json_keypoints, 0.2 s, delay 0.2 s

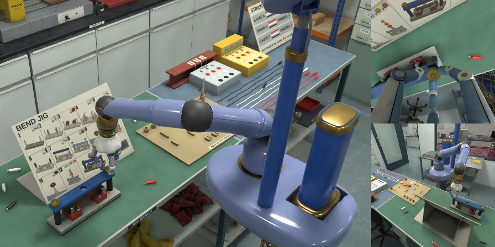R 445 371 124, 1 3 -100, -82 -58 -2, 24, tips 0 -19 146, 16 10 147, -18 11 146. Base. Camera -543 1180 1218, 51 -63 -58, -75 -66 5
{"arm": {"points": [444.2, 367.9, 244.1, 463.3, 383.8, 124.6, 427.6, 358.6, 123.6], "thumb": [0.0, -19.0, 145.7], "index": [16.5, 10.5, 146.5], "middle": [-18.3, 10.6, 146.1]}, "base": [0.0, 0.0, 0.000]}

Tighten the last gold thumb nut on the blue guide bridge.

{"arm": {"points": [444.9, 368.1, 245.7, 464.6, 384.4, 126.3, 428.1, 358.6, 125.1], "thumb": [0.0, -19.9, 145.6], "index": [17.9, 10.6, 146.4], "middle": [-19.2, 10.8, 146.1]}}
